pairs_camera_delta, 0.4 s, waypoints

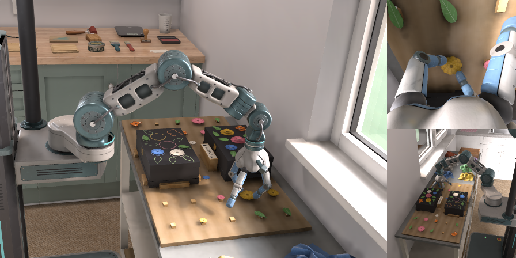R 175 199 1515, -7 91 42, -83 -28 48, 36, tips 0 -28 156, 122 0 140, 0 27 156, -121 0 141. Base. Camera 837, 7 -91 -42

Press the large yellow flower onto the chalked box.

position x=+0 y=+0 z=+0 rotation rx=+0.1 ry=-0.1 rz=+0.2 grip=-19 thumb thumb_x=+0 thumb_y=+4 thumb_z=-1 index index_x=-11 index_y=+0 index_z=+9 middle middle_x=+0 middle_y=-8 middle_z=-3 ring ring_x=+11 ring_y=+0 ring_z=+8 | base forward=+0 left=+0 turn_left=+0.0
